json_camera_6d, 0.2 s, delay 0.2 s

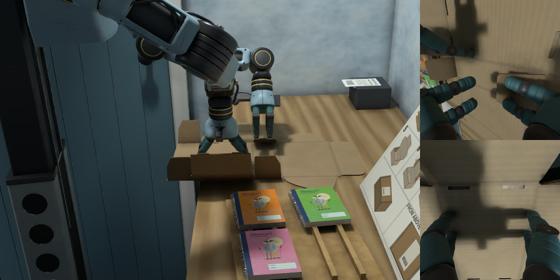R 34 62 1329, 5 91 41, -100 2 9, 112, tips 19 -66 131, 19 66 131, -19 66 131, -19 -66 131. L 146 -2 1393, 1 98 -18, 8 17 98, 37, tips 19 26 111, 19 -26 111, -19 -26 111, -19 26 111. Base. Camera 610, -5 -91 -40
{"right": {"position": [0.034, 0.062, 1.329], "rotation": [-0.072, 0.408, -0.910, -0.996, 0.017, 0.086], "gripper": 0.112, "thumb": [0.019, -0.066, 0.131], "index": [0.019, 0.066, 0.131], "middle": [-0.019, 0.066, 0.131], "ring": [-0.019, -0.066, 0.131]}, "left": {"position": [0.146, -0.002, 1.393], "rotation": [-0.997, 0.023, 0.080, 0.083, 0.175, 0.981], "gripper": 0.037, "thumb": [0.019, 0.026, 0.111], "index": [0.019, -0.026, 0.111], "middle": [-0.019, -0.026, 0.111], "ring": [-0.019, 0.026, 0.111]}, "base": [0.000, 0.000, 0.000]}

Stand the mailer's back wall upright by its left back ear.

{"right": {"position": [0.035, 0.072, 1.333], "rotation": [-0.072, 0.406, -0.911, -0.996, 0.014, 0.085], "gripper": 0.101, "thumb": [0.018, -0.062, 0.132], "index": [0.019, 0.057, 0.134], "middle": [-0.019, 0.058, 0.134], "ring": [-0.019, -0.060, 0.133]}, "left": {"position": [0.144, -0.045, 1.443], "rotation": [-0.994, 0.061, 0.091, 0.087, -0.062, 0.994], "gripper": 0.037, "thumb": [0.019, 0.027, 0.111], "index": [0.019, -0.027, 0.111], "middle": [-0.019, -0.027, 0.111], "ring": [-0.019, 0.026, 0.111]}, "base": [0.000, 0.000, 0.000]}
